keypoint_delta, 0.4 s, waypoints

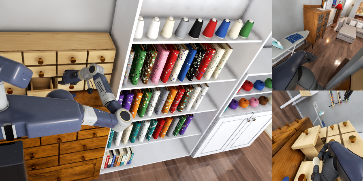R -177 1048 1083, -24 86 45, -95 -10 -30, 12, tips 17 28 107, 18 65 108, 6 44 66, -10 42 59, -21 40 53. L -794 797 776, 34 73 60, 91 -9 -41, 96, tips 15 12 123, 21 -106 124, 4 -106 125, -13 -107 122, -28 -104 102. Camera 2270, 15 68 72, 98 -21 0

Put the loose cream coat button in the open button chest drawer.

R422492474464496491488496493t500502499i501496498m500501501r500500501l500500501 L500499500
